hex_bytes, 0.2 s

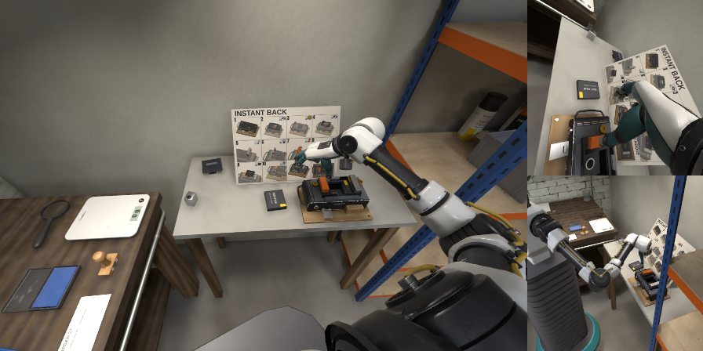R 162 519 514, 2 100 9, -89 -2 46, 89, tips 15 -5 124, 23 99 125, 7 99 125, -10 41 66, -22 39 59. Base. Head -26 46. Camera 1537, 0 72 69, 100 0 0

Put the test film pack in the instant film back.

8418897D28368129D5142800800800800800800800800800800800800800800800800800800800800
